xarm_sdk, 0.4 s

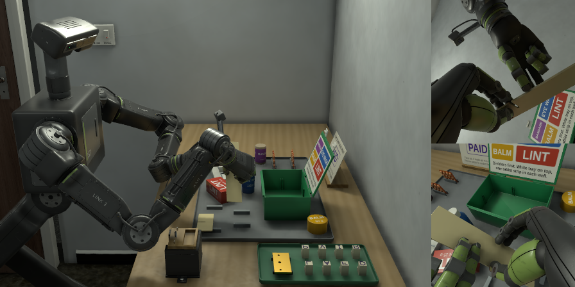R 517 0 145, -26 63 -73, 97 17 -19, 28, tips 15 25 124, 23 65 124, 7 72 126, -10 43 56, -22 42 51. L 494 41 168, 98 16 -9, -17 63 -76, 0, tips 15 -40 124, 24 -53 126, 6 -54 125, -10 -40 62, -21 -39 56. Base. Camera 517 -1423 778, -4 93 -35, 100 3 -2
right.set_servo_cartesian([517.1, -0.1, 145.2, -165.1, -41.0, 90.0])
right.set_gripper_position(247)
right.move_thumb(14.9, 25.3, 124.0)
right.move_index(23.2, 64.8, 124.1)
right.move_middle(6.7, 71.6, 126.1)
right.move_ring(-10.1, 43.1, 55.8)
right.move_little(-21.9, 41.6, 51.4)
left.set_servo_cartesian([494.4, 40.9, 168.3, -97.0, 40.0, -85.4])
left.set_gripper_position(0)
left.move_thumb(14.9, -40.2, 124.4)
left.move_index(24.4, -52.8, 126.1)
left.move_middle(5.8, -54.1, 124.7)
left.move_ring(-9.9, -40.1, 62.5)
left.move_little(-20.7, -39.4, 56.4)
base.move(0.0, 0.0, 0.0)

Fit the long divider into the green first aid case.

right.set_servo_cartesian([517.2, 0.0, 145.4, -165.1, -41.0, 89.9])
right.set_gripper_position(237)
right.move_thumb(15.4, 23.3, 123.5)
right.move_index(23.2, 72.8, 125.1)
right.move_middle(6.2, 73.1, 124.6)
right.move_ring(-10.1, 42.1, 58.3)
right.move_little(-21.4, 41.1, 53.4)
left.set_servo_cartesian([494.3, 40.9, 168.2, -97.0, 39.9, -85.4])
left.set_gripper_position(2)
left.move_thumb(17.0, -55.4, 119.0)
left.move_index(22.0, -43.9, 122.8)
left.move_middle(5.5, -48.6, 121.9)
left.move_ring(-9.8, -41.0, 57.6)
left.move_little(-20.9, -40.1, 53.4)
